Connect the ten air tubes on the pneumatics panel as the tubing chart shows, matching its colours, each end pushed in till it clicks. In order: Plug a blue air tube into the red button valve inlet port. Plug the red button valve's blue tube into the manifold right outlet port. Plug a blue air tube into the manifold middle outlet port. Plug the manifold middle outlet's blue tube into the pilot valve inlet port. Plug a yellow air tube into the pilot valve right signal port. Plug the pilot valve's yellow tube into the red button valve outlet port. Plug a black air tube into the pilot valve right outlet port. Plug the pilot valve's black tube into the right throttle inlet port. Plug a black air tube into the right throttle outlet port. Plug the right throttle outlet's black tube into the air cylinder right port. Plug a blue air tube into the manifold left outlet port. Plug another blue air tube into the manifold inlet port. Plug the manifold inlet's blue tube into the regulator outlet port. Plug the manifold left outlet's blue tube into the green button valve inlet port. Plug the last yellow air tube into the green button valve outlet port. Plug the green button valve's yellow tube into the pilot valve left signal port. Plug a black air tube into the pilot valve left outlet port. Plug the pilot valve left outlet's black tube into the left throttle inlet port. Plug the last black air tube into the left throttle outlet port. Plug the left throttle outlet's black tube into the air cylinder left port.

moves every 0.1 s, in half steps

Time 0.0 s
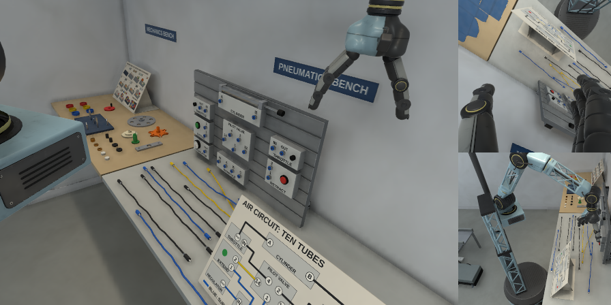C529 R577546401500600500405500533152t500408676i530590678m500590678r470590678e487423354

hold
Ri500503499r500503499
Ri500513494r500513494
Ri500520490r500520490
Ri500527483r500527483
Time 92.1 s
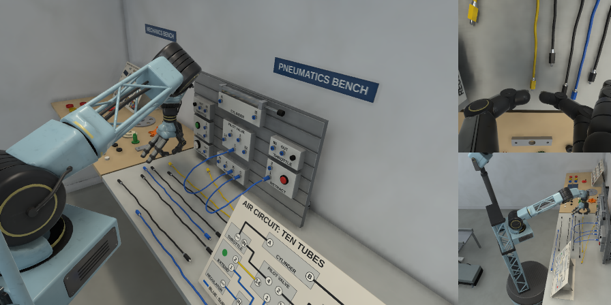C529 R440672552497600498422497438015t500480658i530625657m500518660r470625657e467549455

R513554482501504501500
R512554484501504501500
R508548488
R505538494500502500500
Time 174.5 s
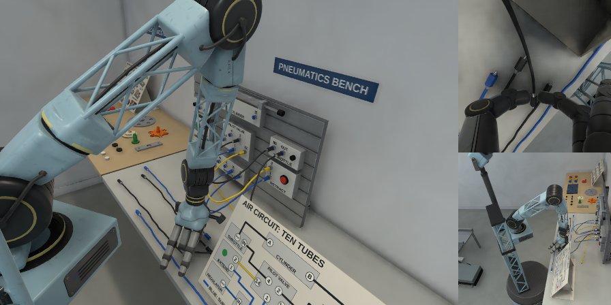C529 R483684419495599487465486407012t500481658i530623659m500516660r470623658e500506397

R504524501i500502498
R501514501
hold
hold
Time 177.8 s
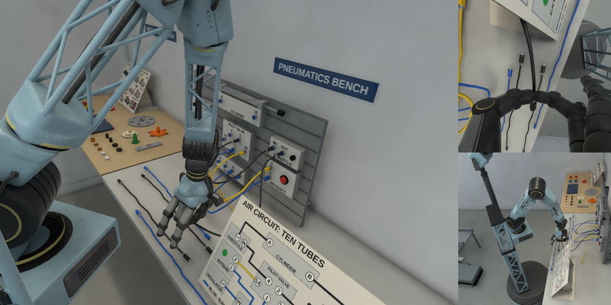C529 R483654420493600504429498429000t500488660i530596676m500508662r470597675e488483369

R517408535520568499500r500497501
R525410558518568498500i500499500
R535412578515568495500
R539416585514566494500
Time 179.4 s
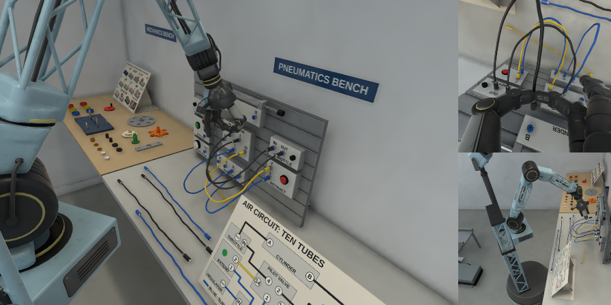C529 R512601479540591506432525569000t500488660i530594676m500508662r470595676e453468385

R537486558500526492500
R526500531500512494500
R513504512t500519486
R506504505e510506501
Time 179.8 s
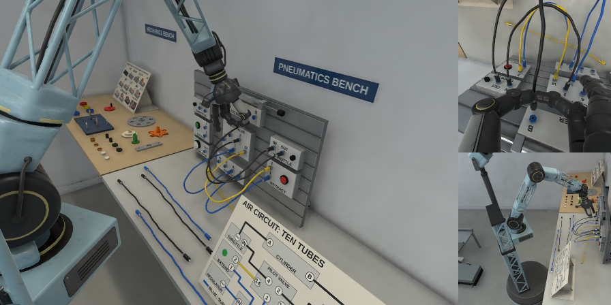C529 R517600485543590502439528574000t500488660i530594676m500508662r470595676e456472394

hold
hold
hold
hold
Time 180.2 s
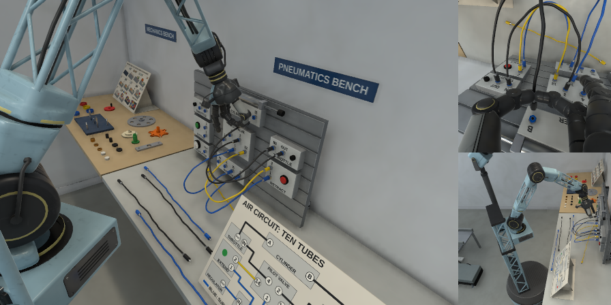C529 R517600485543590502439528574000t500488660i530594676m500508662r470595676e457473394

hold
hold
hold
R500498500
R503496503
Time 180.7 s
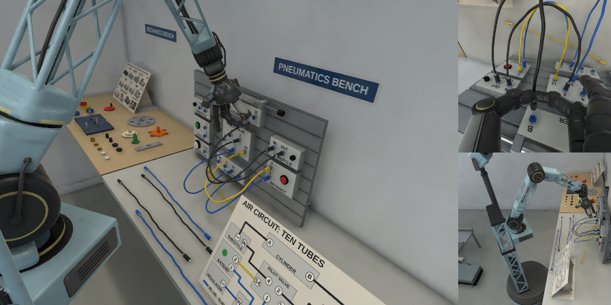C529 R517600485543590502439528574000t500488660i530594676m500508662r470595676e457473394

R504494504
R503494506
R505492507
R505492507
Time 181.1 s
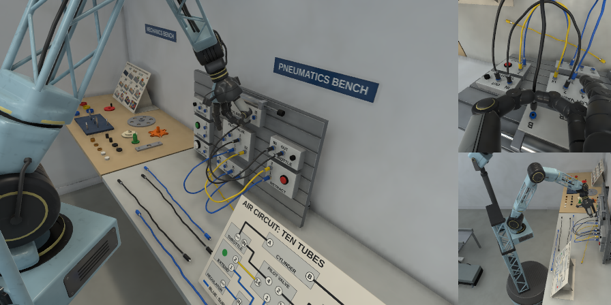C529 R518599487543590502439528574000t500488660i530594676m500508662r470595676e457473394

R506494505
R504494504
R506494505
R506498505
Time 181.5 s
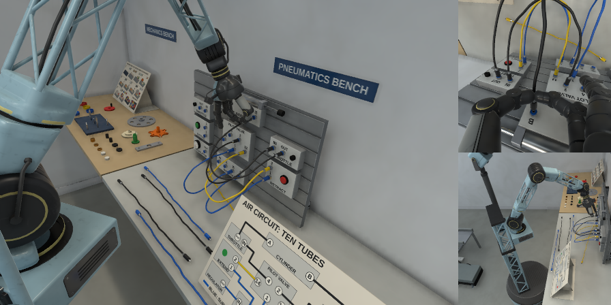C529 R519598488543590502439528574000t500488660i530594676m500508662r470595676e458473394

R507502507
R509504505
R509504505
R509502505
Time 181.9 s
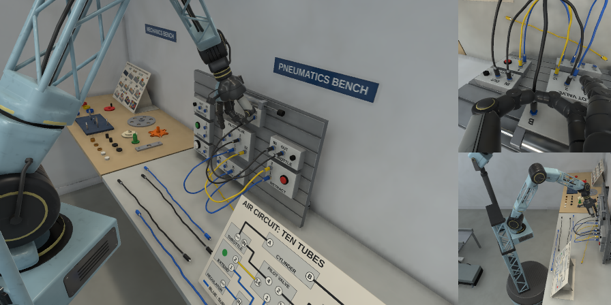C529 R521598489543590502439528574000t500488660i530594676m500508662r470595676e459474395

R509502508
R500500500
hold
hold
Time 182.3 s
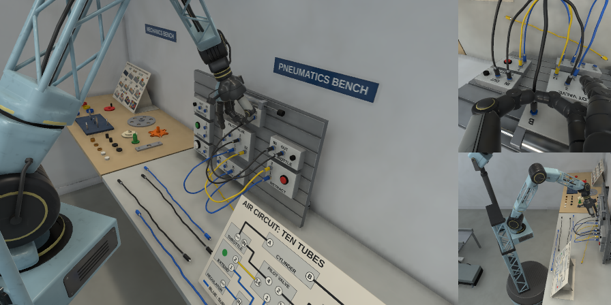C529 R521598489543590502439528574000t500488660i530594676m500508662r470595676e459475395

hold
hold
hold
R502496504
R503494508
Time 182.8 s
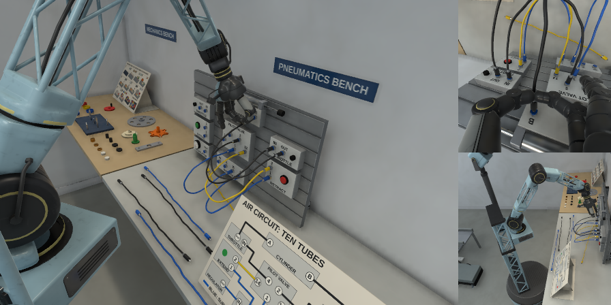C529 R521598489543590502439528574000t500488660i530594676m500508662r470595676e459475395

R506494511
R510494512
R515494513
R515494513
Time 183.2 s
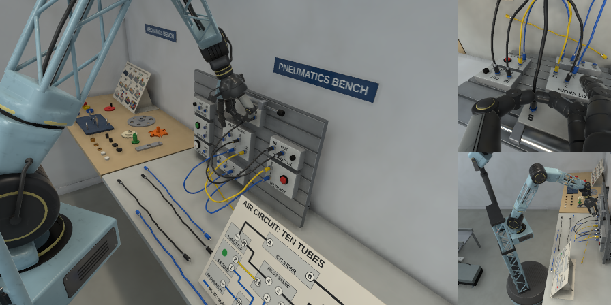C529 R522597491543590502439528574000t500488660i530594676m500508662r470595676e460475396

R513496512
R513498509
R513500509
R513502509
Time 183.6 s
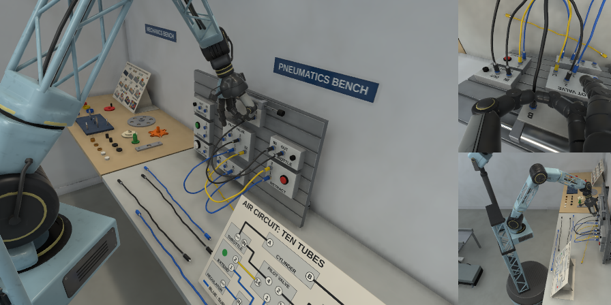C529 R522597491543590502439528574000t500488660i530594676m500508662r470595676e460476397

hold
R516502509
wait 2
R506502503t500516488i500503499m500474481r500503499
R500502497t500507493i500514493m500487489r500514492
R500502497t500496497i500522488m500503496r500524486
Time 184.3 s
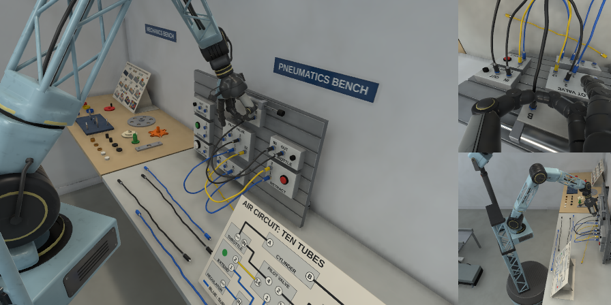C529 R522597491543590502439528574000t500488659i530599674m500508662r470599674e459475396

Rt500492498i500520487m500509498r500521486
Rt500491500i500513490m500510500r500515488
Rt500494501r500505496
Ri500506495m500503501
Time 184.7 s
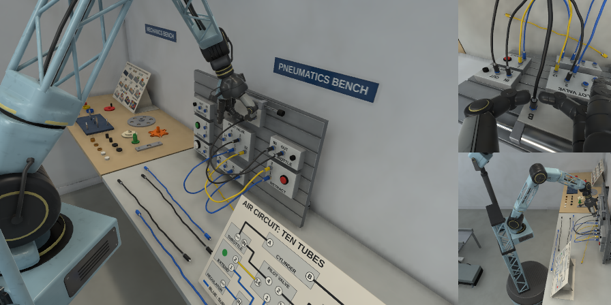C529 R522597491543590502439528574014t500480658i530615665m500518660r470618663e460475396

Rr500505496
Rr500505496
Ri500505496m500499500
Ri500505496
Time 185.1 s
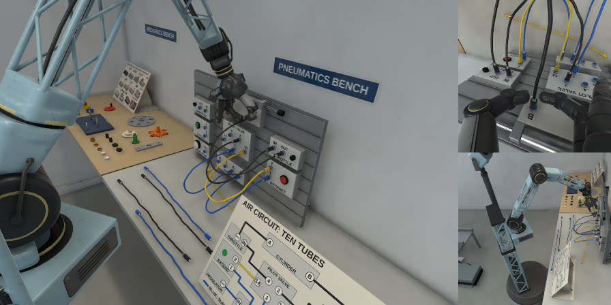C529 R522597491543590502439528574016t500479658i530619662m500518660r470623659e460475396

Rt500501500i500505496r500502498
Ri500504496
R497496497r500503497
R481482497
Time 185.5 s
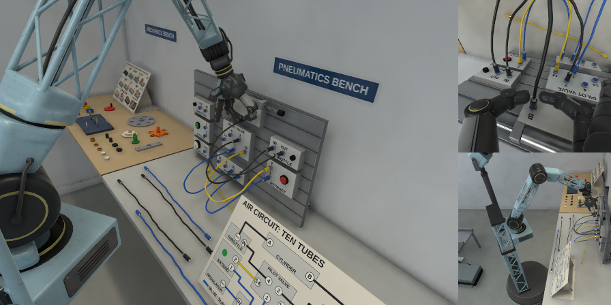C529 R522597491543590502439528574014t500480658i530623658m500518660r470622659e459475396

R459468492500500503500
R423476487500498506500
R397496482500498508500
R386520483499496513500
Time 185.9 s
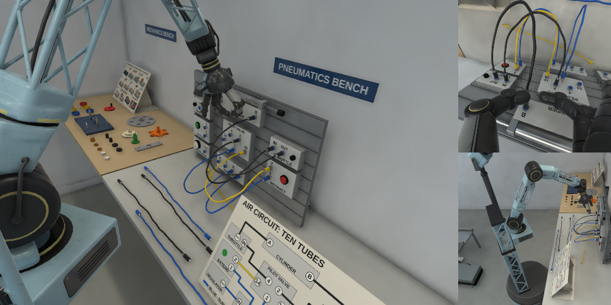C529 R506593488540592503437525573014t500480658i530624657m500518660r470622659e452470391

R385538484498494514500
R392552482498490514500e488494495
R396562481498484514500e497498497
R403570476498474514500
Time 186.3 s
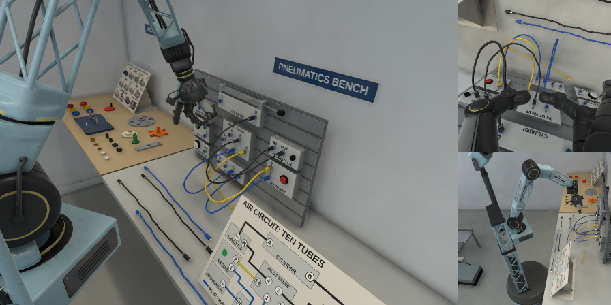C529 R482603484531595505429520568014t500480658i530624657m500518660r470622659e448468390

R408576473499464516500
R415582469496454516500
R423588465495446514500
R426594465495442514500
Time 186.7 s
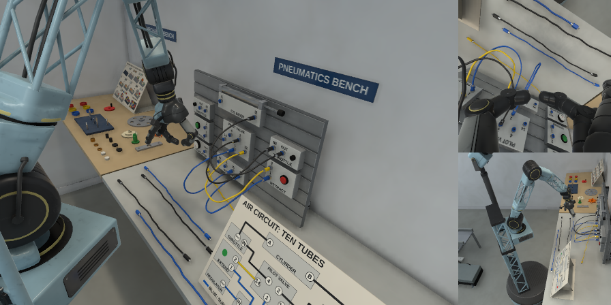C529 R463621478519598510409514540014t500480658i530624657m500518660r470622659e450470392

R426594465494440516500
R426592465492438515500
R428592467492438512500e559550548
R423590468491438510500
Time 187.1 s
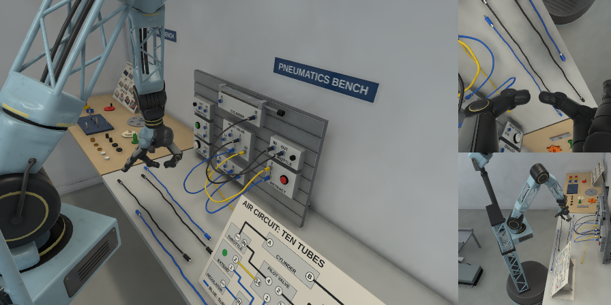C529 R447642471505599510400506494014t500480658i530624657m500518660r470622659e461478401

R423590468489438509500
R421588468488438508500
R423584468487442505500
R444562479492458503500
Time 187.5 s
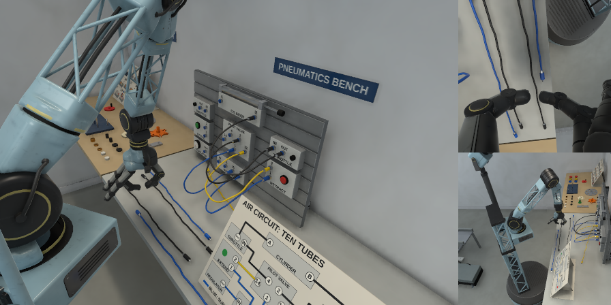C529 R430661464498600501414499450014t500480658i530624657m500518660r470622659e467492418

R465536487493474502500
R485516492497488500500
R496508496500496500500
hold
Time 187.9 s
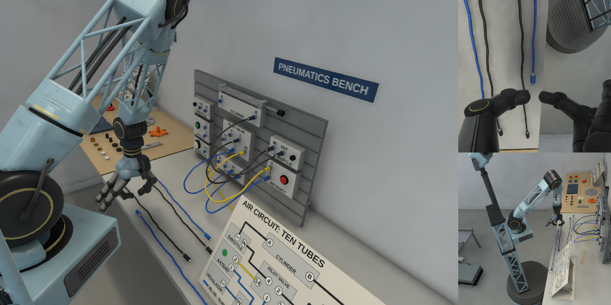C529 R425667462497600498421497439014t500480658i530624657m500518660r470622659e467497423

hold
hold
hold
R499498501
hold
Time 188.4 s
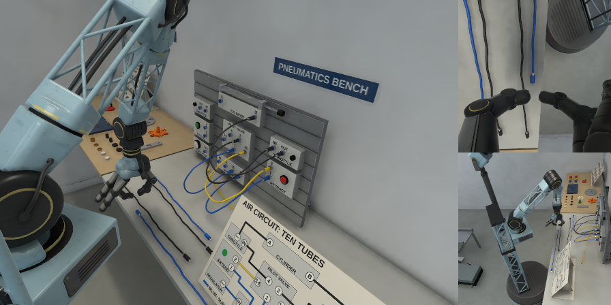C529 R425667462497600498421497439014t500480658i530624657m500518660r470622659e467497423

R500498500
hold
hold
R503518494
R507536490499498501500
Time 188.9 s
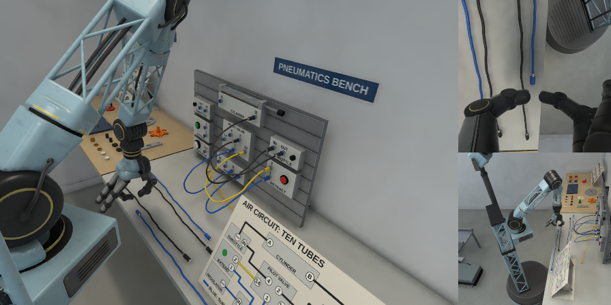C529 R425668462497600498421497439014t500480658i530624657m500518660r470622659e466498424

R512550487
R518554484500498500500
R515556481e490530537
R513554482500498500500
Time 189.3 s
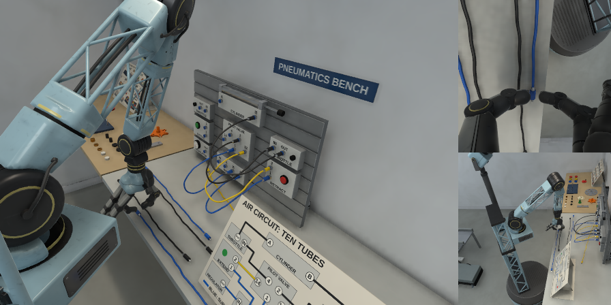C529 R429681458497600497422496438014t500480658i530624657m500518660r470622659e466505431

R511546488
R507536493501498499500
R500524497
R500514500
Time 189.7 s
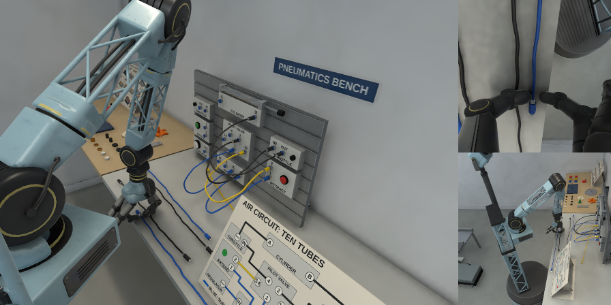C529 R430688457497600498422496437014t500480658i530624657m500518660r470622659e463510438

R501506501
R501502499
hold
Rt500499501
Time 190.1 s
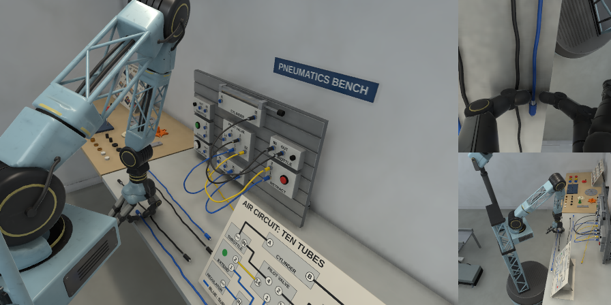C529 R430689457497600498422497437014t500481657i530624657m500518660r470622659e462510438

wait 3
R500500500
Rt500501500m500498500r500502498
Rt500505500m500495500
Rm500495500
R500500500m500495500
